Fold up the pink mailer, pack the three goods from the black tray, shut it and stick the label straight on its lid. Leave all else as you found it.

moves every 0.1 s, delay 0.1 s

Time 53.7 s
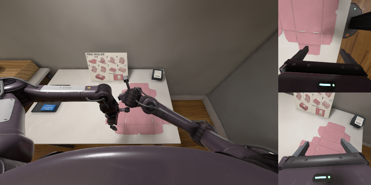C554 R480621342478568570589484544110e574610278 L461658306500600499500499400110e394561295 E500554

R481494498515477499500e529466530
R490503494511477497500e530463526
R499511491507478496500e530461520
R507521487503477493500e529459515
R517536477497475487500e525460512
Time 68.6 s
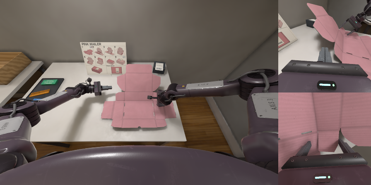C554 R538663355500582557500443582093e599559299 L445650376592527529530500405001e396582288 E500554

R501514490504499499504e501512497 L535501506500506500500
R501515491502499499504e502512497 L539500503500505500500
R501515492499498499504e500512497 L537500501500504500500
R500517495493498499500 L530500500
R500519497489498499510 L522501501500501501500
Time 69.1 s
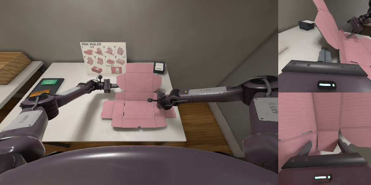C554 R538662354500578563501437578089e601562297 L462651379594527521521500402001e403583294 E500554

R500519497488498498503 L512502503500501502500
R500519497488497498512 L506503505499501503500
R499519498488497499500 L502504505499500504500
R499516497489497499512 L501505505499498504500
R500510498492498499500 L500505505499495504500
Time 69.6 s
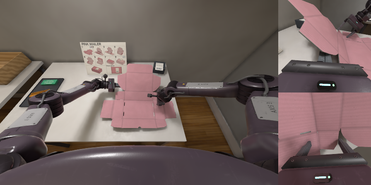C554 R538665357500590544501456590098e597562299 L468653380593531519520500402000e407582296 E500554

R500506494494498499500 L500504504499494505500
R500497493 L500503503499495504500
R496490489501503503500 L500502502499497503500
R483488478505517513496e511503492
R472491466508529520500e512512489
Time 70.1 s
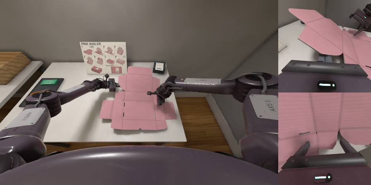C554 R536662354499592539506461592104e598561298 L468655383589538525528499404001e405581295 E500554

R467493460509533523500e510521487
R467493461509534524500e504524489
R467496463509534524500
R465499467509533524500
R464503473508533523500 L500500499
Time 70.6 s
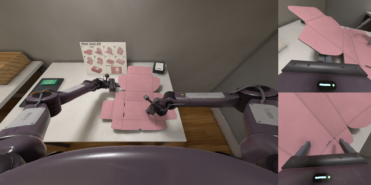C554 R518659333490581557573466560100e599576293 L468655383589538526528499404001e405581296 E500554

R464507477508532522500
R466511481508529520500
R470514485507524517500
R478516488505517513500
R487517490503511508500
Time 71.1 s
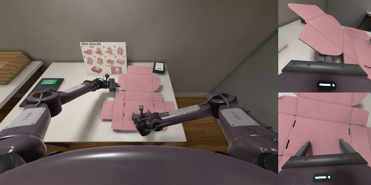C554 R501664324497571571599492512100e583587297 L468655383589538526528499404001e406581296 E500554

R495517493501505504500
R500516495
R501513496
hold
hold
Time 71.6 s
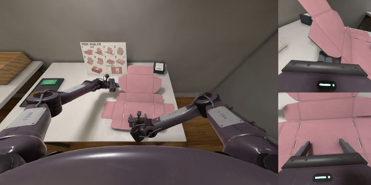C554 R497669322499567574600500501100e574589300 L468655384589538526528499404000e407582297 E500554

hold
hold
L507492491502504495500
L511485483503509490500
L510482477502512489500
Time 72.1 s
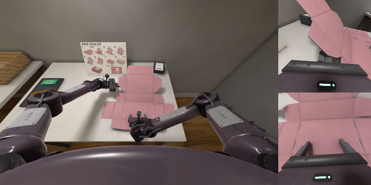C554 R497669322500567575600500501100e574589300 L469653381592533522524500403000e407583296 E500554

L507481473501513490500
L505483469501514491500
L502486468501514493500
L501489467500511496500
L500492468500506498500
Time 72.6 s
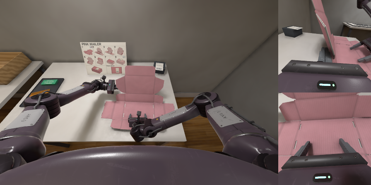C554 R497669322499567575600500501100e574589300 L471645368598517501501500400000e404582295 E500554

L500496468500503500500
L500500468
L500503469500500502500
L500506469500500503500
L500508470500501504500e486489490
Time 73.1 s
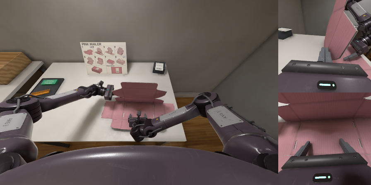C554 R497669322500567575600500501100e574589300 L471644349598518496496500400000e390576285 E500554

L500510471500501504500e489489493
L500512472500501505500
L500512475500500505500
L500508485
L500502497
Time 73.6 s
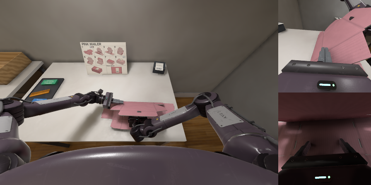C554 R497669322499567575600500501100e574589300 L470649335597525497497500400000e384572281 E500554

L501494514499501497500
L502486531499501495500
L503485542499501494500
L503488544500501495500
L503493541500501497500
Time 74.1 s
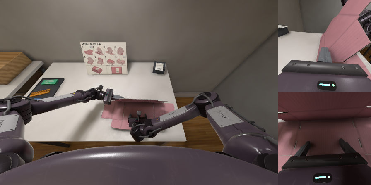C554 R497669322499567575600500501100e574589301 L471645347598519495495499400001e390576286 E500554

L502498538
L502502535500497500500
L502505532500493501500
L501508529500489503500
L498509527500486504500
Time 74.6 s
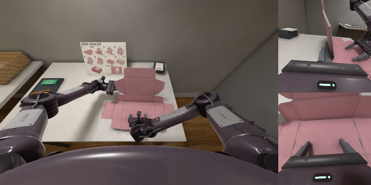C554 R497669322500567575600500501100e574589300 L471645367599517499499499400001e404582295 E500554

L487509521500486504500
L473508515500488504500
L464505509500490503500
R504511498 L461503504499492502500
R504503496495498499500 L464501494499496505500
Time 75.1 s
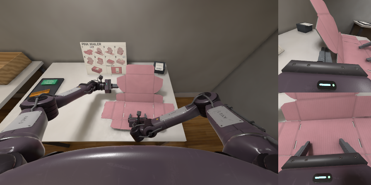C554 R497669322499567575600500501100e574589300 L461649377595523521521500402001e401584292 E500554

R506493493493496497490 L470501483499501510540
R510484493491488494500 L480500467499508518540
R513480490490478492500e544496480 L491502453498514525540
R519482488489469490500e548491476 L502506446496516530540e486441505
R522485488488463489500e545491473 L511510445495515534540e495451506
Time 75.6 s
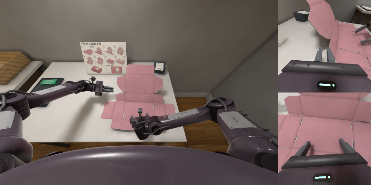C554 R501663317490577563596492526090e594588290 L447651361585552511511503401029e387561287 E500554

R523488486487459488500e534487479 L520513451496511534540e501470505
R522490482486458487500e520481494 L528514457498508533540e509483512
R519492477486459486500e508479507 L533516465499504530540e520490522
R518494473486459486500e498480513 L535517472501502526500e530495530
R517495471485459486500 L534519478501501521500
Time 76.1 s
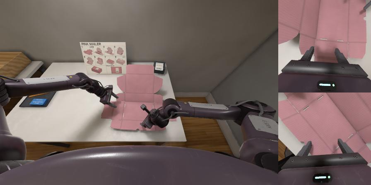C554 R511657309475592530555488583090e604581286 L458657340546589498496500400079e389551291 E500554

R515495472486462487500e484483522 L532520484501500517500
R509497482491476491500e487488518 L526521489501500512500
L518521493500500508500
L510520496
R499500499500500500500 L505517498500500501500
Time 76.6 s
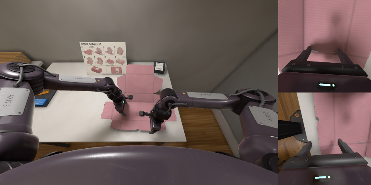C554 R517655298485599500504500600090e600574293 L473669332519598499496500400090e407555305 E500554

L501512498
L501512498500500500500
hold
hold
hold
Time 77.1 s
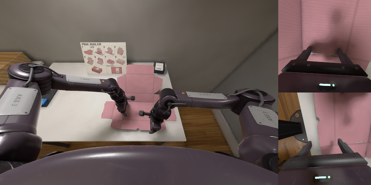C554 R517655299485599500504500600090e600574294 L474670333516599499496500400089e410556307 E500554

hold
R499500501
hold
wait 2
R493512502
R487524503
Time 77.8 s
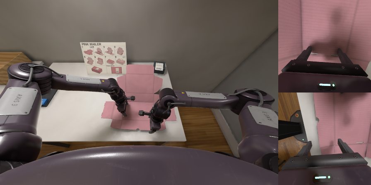C554 R517656299484599500504500600090e598576295 L474670333516599499496500400089e410556307 E500554

R487526504
R489523504
R493520504
R497516506
R499505508
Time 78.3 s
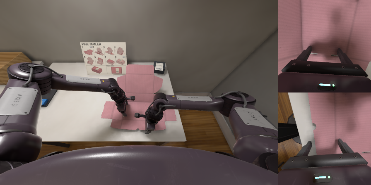C554 R511668301485599500504501600090e593581296 L474670333516599499496500400089e410556307 E500554

R500493510
R501486511
R501485510
R501485513
R501486515
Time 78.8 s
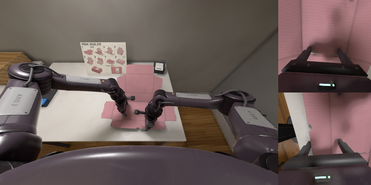C554 R511664306485599500504501600091e593579298 L474670333516599499496500400089e410556307 E500554

R501488517
R501491519
R501497520e498493504
R501504521
R501511520
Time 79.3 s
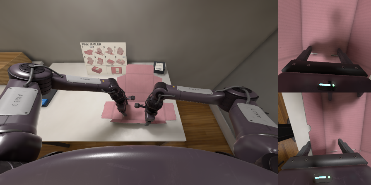C554 R511660313485599499503502600091e592576299 L474670333516599500497500400089e410557308 E500554

R501517518
R501520515
R501520513
R502518509
R502516505
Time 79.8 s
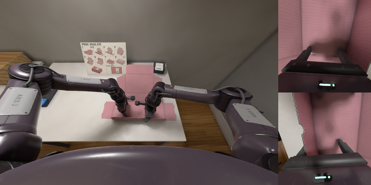C554 R511669321485599500504501600090e589579299 L474671333516599500497500400089e410556307 E500554

R500512503
R500512502 L501510498500501499460
L499502499500501498460
L496492501500501497460
R501511501 L488486507500501497500
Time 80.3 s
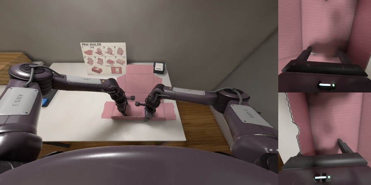C554 R511671323485599503504497600089e589580300 L473670333517599499496500400090e408556307 E500554

L480484513500500496500
L473488517500500494460e479490488
L467491520499500493460e480491488
L464493523499500493460
L465494523500500493460
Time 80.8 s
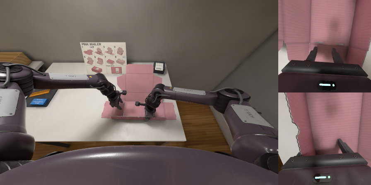C554 R512670323485599503504497600089e589579299 L460663341527596499496500400049e397551300 E500554

L468495524500500493460e487507490
L471498524499500494466
L480502526498500494500
L491505530498500494500
L501509533497500494500
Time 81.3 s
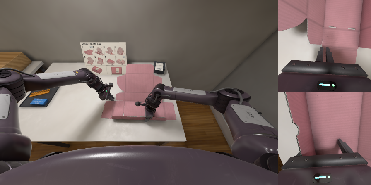C554 R512671322485599503504497600089e590580299 L446662355539592497496498400000e398555300 E500554

L506511532496499494500
L506508520
L502503507500500499500
hold
hold
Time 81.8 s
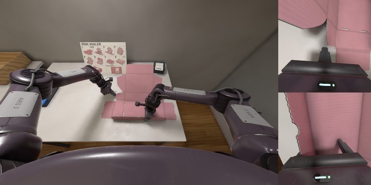C554 R512671322485599503504497600089e589580299 L447666366545589493496495400000e407561305 E500554

hold
hold
L500500501
L499501502
hold
hold
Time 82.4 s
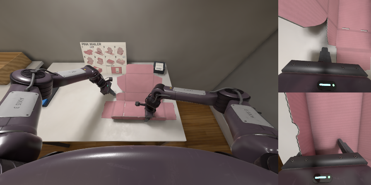C554 R512671322485599503504497600089e589580299 L447666366545589494496495400000e408561305 E500554

hold
L514503500499499492500
L526506499499498484500
L525507495500497484500
L517504491500496487500
L514502481498495491500
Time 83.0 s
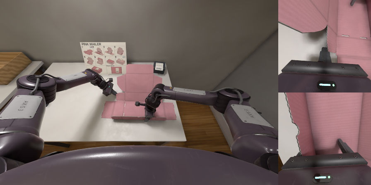C554 R512671322485599503504497600089e590579299 L454667366562579496499495400000e405568302 E500554

L513501475496492496500
L513498474494487500500
L514496474491482503500
L516493478489477504500e477497480
L518492482487472505500
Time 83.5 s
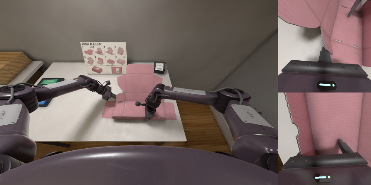C554 R513671323486599503504497600089e590580299 L456665357565576503520487403000e393568293 E500554

L520493486487470505500
L520494488488469505500
L521495491490468504500
L522495494492468503500
L523497497493470502500
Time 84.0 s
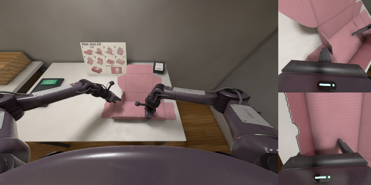C554 R512671323485599503504497600089e589580299 L466660349551584521573471438000e385569284 E500554

L524500500495472502500e512508511
L524505505498476503500e517509516
L524509509500480503500
L521512512501485504500
L518513513501489504500
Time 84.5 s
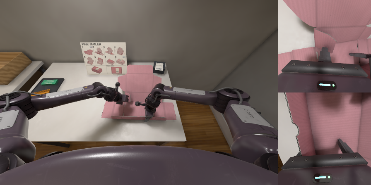C554 R512671323485599503504497600089e589580299 L477662350534587536593473477000e392574290 E500554

L511508509501494502500
L503500501
L496484490497500500500
L492471481493501499500
L489467476492502499500e482481493
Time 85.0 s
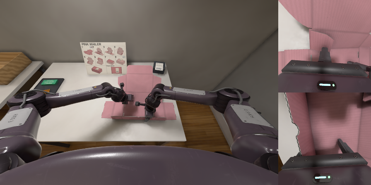C554 R512671322485599503504497600089e589580299 L481662352527588538596476487000e398576294 E500554

L485468473492504499500e480480490
L480473467491506498500e475482482
L474480461490509497500e471483474
L470486457491511496500e470484467
L469493453492511496500e470485461
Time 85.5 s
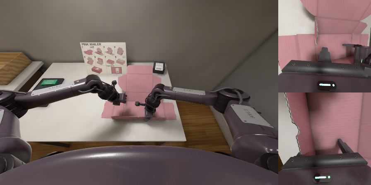C554 R512671323485599503504497600089e589580299 L470646333534592520593469481000e382565282 E500554

L470498450493510497500
L473503451494508498500
L479512460496506498500
L485521470497504499500
L492531483
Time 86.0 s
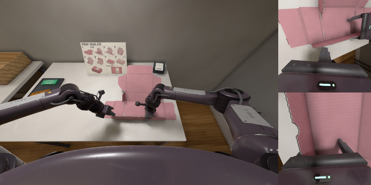C554 R512671323485599503504497600089e589580299 L457647311540591506588463471000e372561265 E500554

L498535496499501500500
L501532506
L502524514
L503514520499499501500
L504505525499497502500
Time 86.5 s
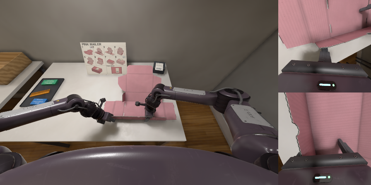C554 R512671323485599503504497600089e589580299 L455663309541591503587462470000e374566267 E500554

L508500527497496503500e513505525
L513499527496495503500e517505529
L518498524495493504500
L522498518493492505500
L526499511493492505500
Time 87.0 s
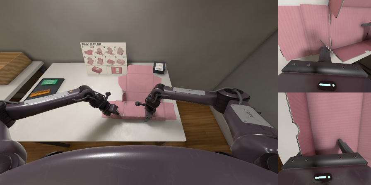C554 R512671323485599503504497600090e589580299 L461665323535594500592466482000e385571283 E500554

L528499505493492505500
L527500498494492504500
L527500492495494504500
L526501484495496504500
L523501482495498503500
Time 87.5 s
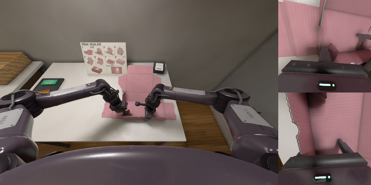C554 R512671323485599503504497600090e589580299 L476664323527596492596473498000e397576294 E500554

L514501487
L503498496
L496483505502500500500e495489502
L491468511503500501500e491481502
L484466512503500502500e488481498
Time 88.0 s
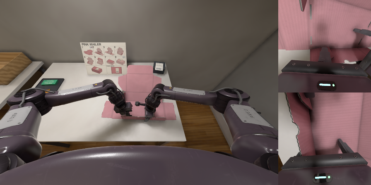C554 R512671323485599503504497600090e589579299 L479659320525596491597475499000e397572296 E500554

L477472513503500502530e486483494
L466481513504500503500e482484489
L456489513504501504500
L450498513503500504500
L448505513502500504500
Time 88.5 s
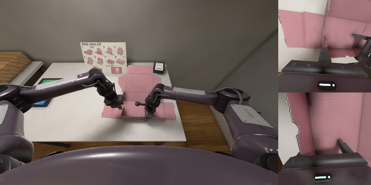C554 R512671323485599503504497600090e589580299 L461648327520598498598480497003e387564288 E500554

L448513513501500503500
L450518512500500503500
L457522511
L466525509501500502500
L476528505
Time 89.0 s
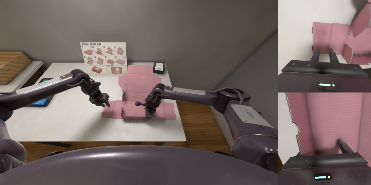C554 R512671323485599503504497600090e589580299 L435657334515599499599485497030e381565280 E500554

L485528503e502505501
L493518501
hold
hold
L501500500
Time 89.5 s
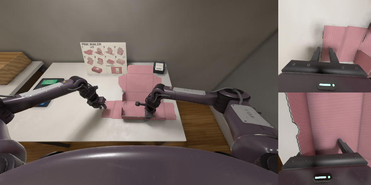C554 R512671323485599503504497600090e589580299 L429666335514599500599486497030e381566280 E500554

L501501500
L502507502
L503513503500501500500
L504513503
L506509501
